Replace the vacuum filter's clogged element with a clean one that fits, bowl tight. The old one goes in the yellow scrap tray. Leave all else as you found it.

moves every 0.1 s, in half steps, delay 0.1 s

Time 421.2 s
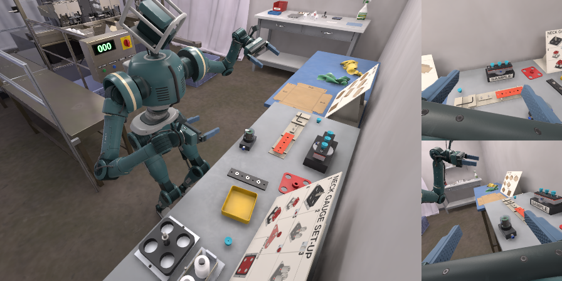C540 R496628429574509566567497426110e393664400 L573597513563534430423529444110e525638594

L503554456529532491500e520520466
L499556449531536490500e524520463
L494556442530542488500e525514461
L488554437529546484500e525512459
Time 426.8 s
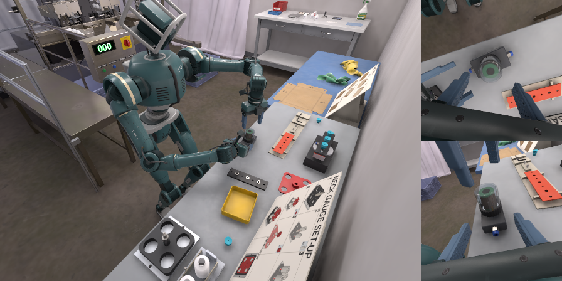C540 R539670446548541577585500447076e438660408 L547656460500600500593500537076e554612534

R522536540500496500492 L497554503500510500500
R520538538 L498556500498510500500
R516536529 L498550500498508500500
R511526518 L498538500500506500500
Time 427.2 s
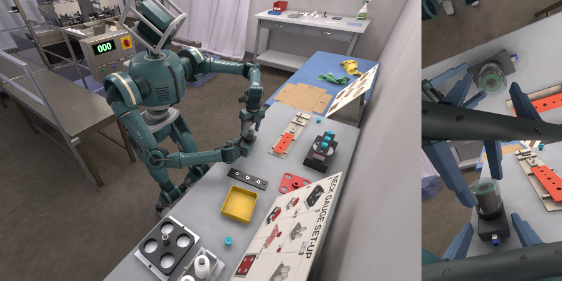C540 R543677454547541578586500449068e442661413 L546667461500600500595500531066e554617536

R507518511 L500524500500504500500
R503510503500500500500 L500512500
L500504500500502500500
L500500500
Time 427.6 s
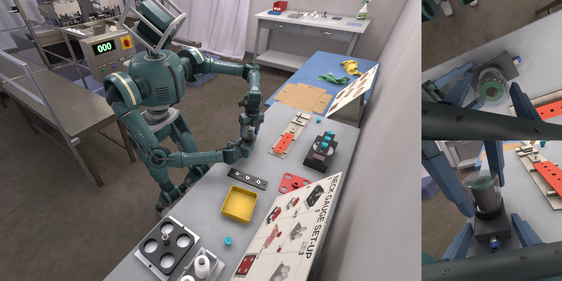C540 R545681456547541578586500449068e444662415 L546672461500600500596500528066e554619536

R500498500500500500472 L500498500500500500474
hold
R500500500
hold
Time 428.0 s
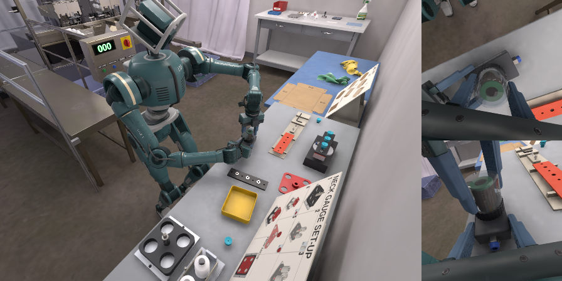C540 R545680456547541578586500449056e444662415 L546672461500600500596500528051e554619536

hold
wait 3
L500500500500456500500
L500500500500410500500
L502500500500388500500
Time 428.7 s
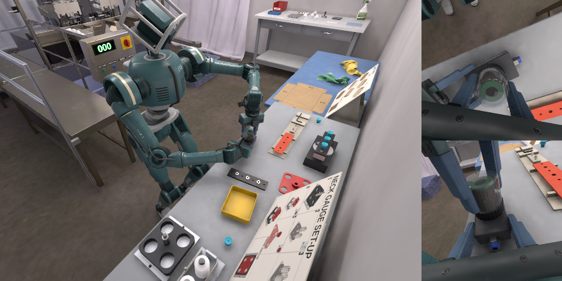C540 R545680456546541579586500449056e444662415 L546672461500600500592500539051e554619536

L502500500500386500500
L502500500500386498500
L500500500500386498500
L502500500500386498500
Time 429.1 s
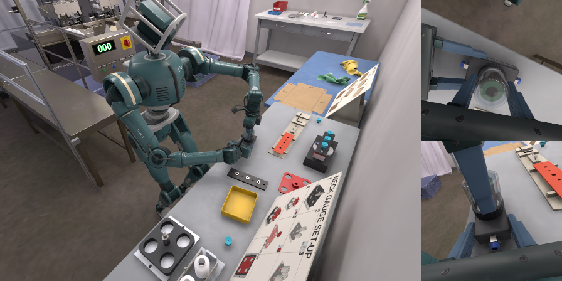C540 R545680456547541578586500449056e444662415 L546672461500600500534500594051e554621536

L502500500500388498500
L502500500500388498500
L500500500500388498500
L500500500501386498500
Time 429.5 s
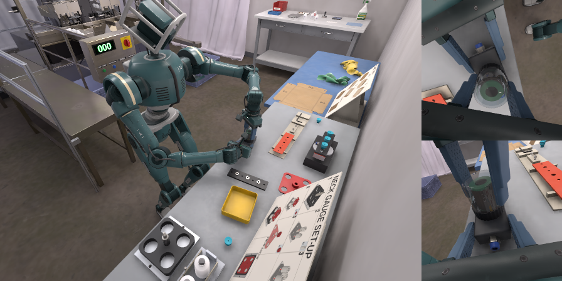C540 R545680456547541578586500449056e444662415 L546672461499600500453500588051e553623536

L502500500501386498500
L502500500501388498500
L502500500501388498500
L500500500501386498500
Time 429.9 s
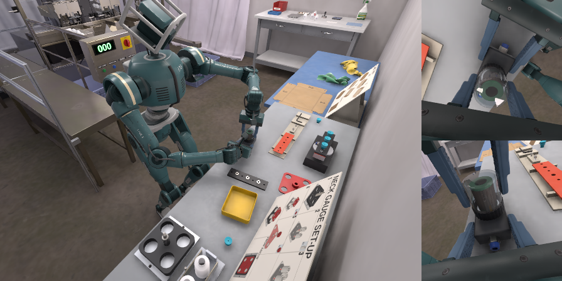C540 R545680456547541578586500449056e444662415 L546672461499600500403500524051e553624536

L500500500501386498500
L500500500501388498500
L502500500501388498500
L502502500501388498500
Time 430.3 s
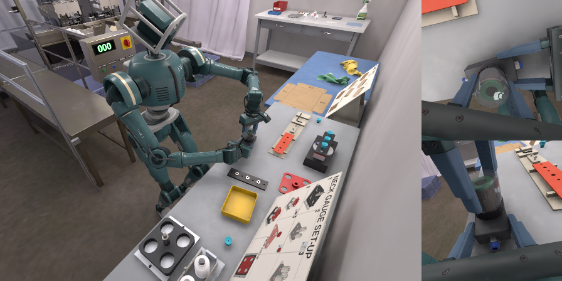C540 R545680456547540578586500449056e444662415 L546672461500600500417499444051e553626535

L500502502502386500500
L500502502502386500500
L500502502502386500500
L500500500502388500500
